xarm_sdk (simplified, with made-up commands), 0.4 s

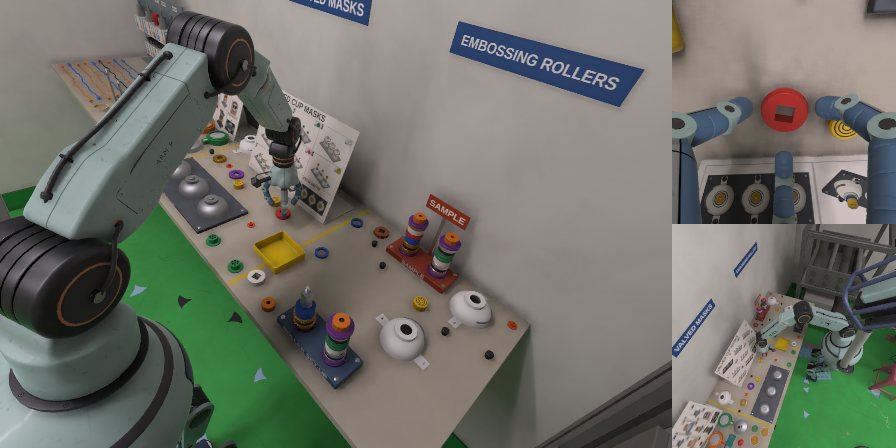R 507 266 43, 1 0 -100, 52 86 1, 60, tips 0 -37 146, 33 19 146, -33 19 146. Base. Camera 24 -400 678, 57 51 -65, 73 -67 11
arm.set_servo_cartesian([506.7, 266.0, 42.8, 179.6, 0.5, 148.9])
arm.set_gripper_position(356)
arm.move_thumb(0.0, -37.4, 146.2)
arm.move_index(32.8, 18.7, 146.3)
arm.move_middle(-33.1, 19.0, 146.5)
base.move(0.0, 0.0, 0.0)

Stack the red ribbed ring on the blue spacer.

arm.set_servo_cartesian([509.3, 267.9, 22.8, 179.5, 0.5, 148.9])
arm.set_gripper_position(359)
arm.move_thumb(0.0, -37.5, 146.1)
arm.move_index(32.9, 18.7, 146.3)
arm.move_middle(-33.0, 19.0, 146.6)
